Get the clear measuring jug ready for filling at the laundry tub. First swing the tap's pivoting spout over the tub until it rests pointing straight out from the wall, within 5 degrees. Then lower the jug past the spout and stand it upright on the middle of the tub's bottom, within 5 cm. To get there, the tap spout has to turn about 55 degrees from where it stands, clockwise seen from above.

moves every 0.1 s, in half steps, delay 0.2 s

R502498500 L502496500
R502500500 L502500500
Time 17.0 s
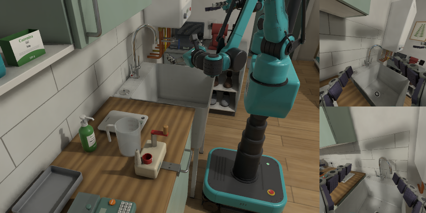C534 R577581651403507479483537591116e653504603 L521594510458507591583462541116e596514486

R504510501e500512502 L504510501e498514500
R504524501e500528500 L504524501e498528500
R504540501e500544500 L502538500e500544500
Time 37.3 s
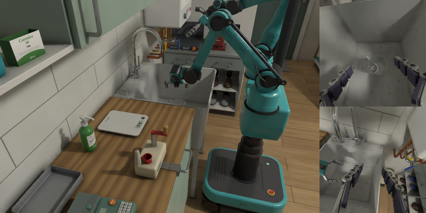C534 R550622658433572519527500596060e672546582 L528694608504575566600498496116e577567539

L539400474508490501500
L531422481508492501500
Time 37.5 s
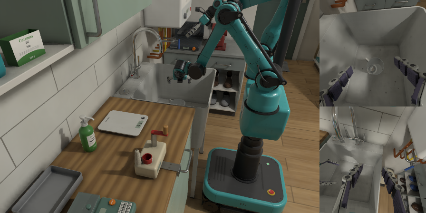C534 R550622658433572519527500596060e672546582 L532684605502574568600498499116e584560534

L521446485
L511470492
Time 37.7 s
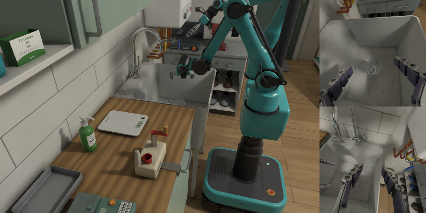C534 R550622658433572519527500596060e672546582 L536674603499572569600499503116e592555530

hold
hold
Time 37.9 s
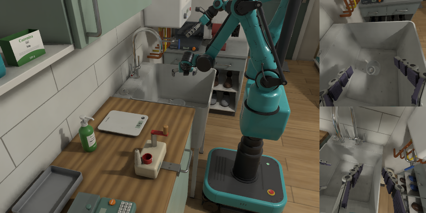C534 R550622658433572519527500596060e672546582 L537671602498571570600499504116e595553528

hold
hold
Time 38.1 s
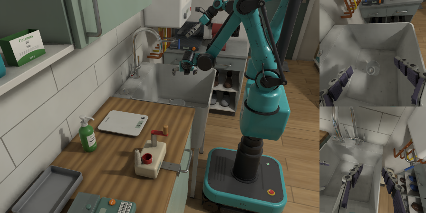C534 R550622658433572519527500596060e672546582 L537670602498571571600499504116e595553528

hold
L500498498
L501498496
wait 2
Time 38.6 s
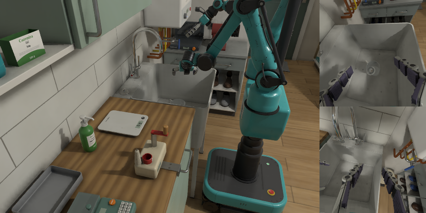C534 R550622658433572519527500596060e672546582 L537671602498571571600499504116e595553528

hold
hold
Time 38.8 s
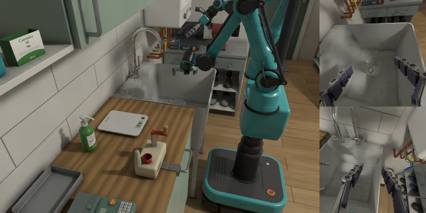C534 R550622658433572519527500596060e672546582 L537671602498571571600499504116e595553528

hold
hold
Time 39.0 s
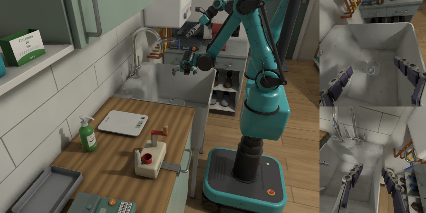C534 R550622658433572519527500596060e672546582 L537671602498571571600499504116e595553528

hold
hold
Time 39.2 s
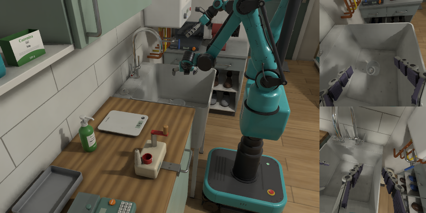C534 R550622658433572519527500596060e672546582 L537671602498571571600499504116e595553528

hold
hold
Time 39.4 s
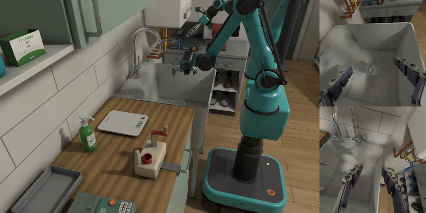C534 R550622658433572519527500596060e672546582 L537671602498571571600499504116e595553528

hold
hold
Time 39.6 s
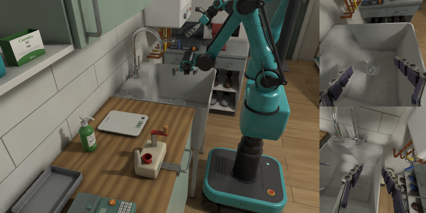C534 R550622658433572519527500596060e672546582 L537671602498571571600499504116e595553528

done
